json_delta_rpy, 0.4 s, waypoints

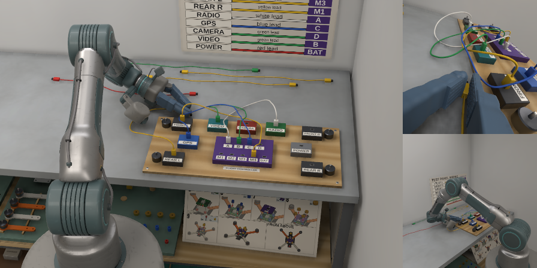R 491 -347 799, -59 -73 -35, -78 63 2, 6. Base. Camera -950 -66 1964, 74 -17 -65, -24 -97 -3

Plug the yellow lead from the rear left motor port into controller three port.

{"arm": {"position": {"x": 29.5, "y": 52.2, "z": 41.6}, "rotation": {"roll": 4.1, "pitch": -3.4, "yaw": 0.9}, "grip": 0.00}}
